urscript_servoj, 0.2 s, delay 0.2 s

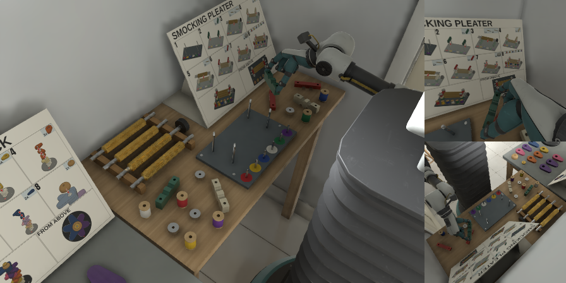R joints -6 15 108 8 -53 56, 469 -283 101, 35 43 -83, 78 -63 0, 60, tips 15 -4 125, 15 95 126, 6 45 63, -11 43 56, -22 42 51. Torso joints 408. Base. Camera 66 612 789, 40 -58 -71, -80 -60 3
servoj([-0.1059, 0.2546, 1.8892, 0.1428, -0.9227, 0.9857])
rq_move(96)
set_thumb([0.015, -0.004, 0.125])
set_index([0.015, 0.095, 0.126])
set_middle([0.006, 0.045, 0.063])
set_ring([-0.011, 0.043, 0.056])
set_little([-0.022, 0.042, 0.051])
set_torso([0.408])
set_base([0.000, 0.000, 0.0000])

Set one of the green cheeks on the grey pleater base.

servoj([-0.0882, 0.2761, 1.9990, 0.4916, -1.0579, 0.5884])
rq_move(136)
set_thumb([0.017, 0.017, 0.127])
set_index([0.016, 0.075, 0.127])
set_ring([-0.011, 0.043, 0.055])
set_little([-0.022, 0.042, 0.050])
set_base([0.000, 0.000, 0.0001])
